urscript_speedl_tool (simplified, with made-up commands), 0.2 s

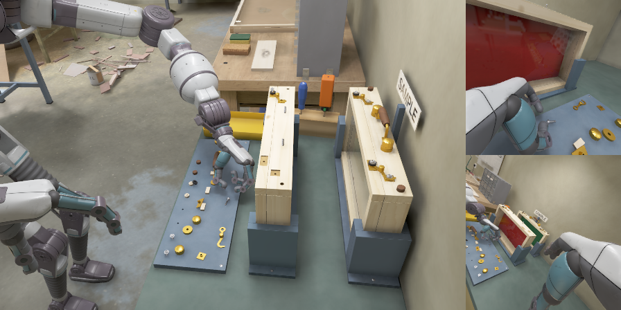R -281 437 360, 27 96 11, 90 -29 33, 119, tips 21 -14 152, 30 130 154, 6 130 155. L -56 760 794, -26 76 -59, -92 -1 40, 11, tips 24 -36 133, 26 -80 135, 9 -54 93. Base. Camera 783, -4 62 79, 100 6 0

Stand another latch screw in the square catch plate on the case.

right: speedl(in_tool([0.000, 0.000, 0.000, 0.00, 0.00, 0.00]), a=5)
right: rq_move(0)
right: set_thumb([0.000, 0.000, 0.000])
right: set_index([0.000, 0.000, 0.000])
right: set_middle([0.000, 0.000, 0.000])
left: speedl(in_tool([0.001, -0.002, 0.011, 0.02, 0.00, -0.02]), a=5)
left: rq_move(230)
left: set_thumb([0.000, 0.000, 0.000])
left: set_index([0.000, 0.000, 0.000])
left: set_middle([0.000, 0.000, 0.000])
set_base([0.000, 0.000, 0.00])
